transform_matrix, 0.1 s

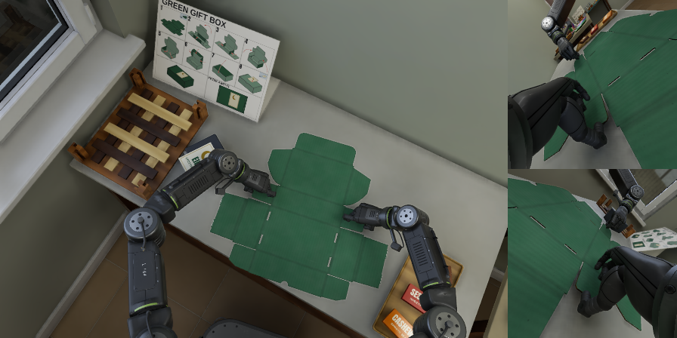R 583 -175 16, 1 14 -99, 4 99 14, 29, tips 14 10 91, 13 67 92, 5 37 63, -8 34 56, -18 33 50. L 584 134 17, 1 -14 -99, -3 99 -14, 30, tips 13 -10 91, 13 -68 91, 5 -37 62, -8 -34 56, -18 -33 50. Base. Camera 154 18 1316, 36 12 -93, 31 -95 0
right matrix: -0.999 0.036 0.007 0.583 0.037 0.990 0.136 -0.175 -0.002 0.137 -0.991 0.016; gripper: 0.029; thumb: 0.014 0.010 0.091; index: 0.013 0.067 0.092; middle: 0.005 0.037 0.063; ring: -0.008 0.034 0.056; little: -0.018 0.033 0.050
left matrix: -0.999 -0.032 0.011 0.584 -0.033 0.990 -0.136 0.134 -0.006 -0.136 -0.991 0.017; gripper: 0.030; thumb: 0.013 -0.010 0.091; index: 0.013 -0.068 0.091; middle: 0.005 -0.037 0.062; ring: -0.008 -0.034 0.056; little: -0.018 -0.033 0.050
base: 0.000 0.000 0.000

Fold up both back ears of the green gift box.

right matrix: -0.999 0.036 0.006 0.583 0.037 0.981 0.191 -0.165 0.001 0.191 -0.982 0.038; gripper: 0.027; thumb: 0.013 0.012 0.090; index: 0.013 0.068 0.091; middle: 0.006 0.037 0.062; ring: -0.008 0.033 0.055
left matrix: -0.999 -0.032 0.010 0.584 -0.033 0.981 -0.190 0.124 -0.003 -0.190 -0.982 0.039; gripper: 0.027; thumb: 0.012 -0.012 0.090; index: 0.013 -0.067 0.091; ring: -0.009 -0.034 0.056
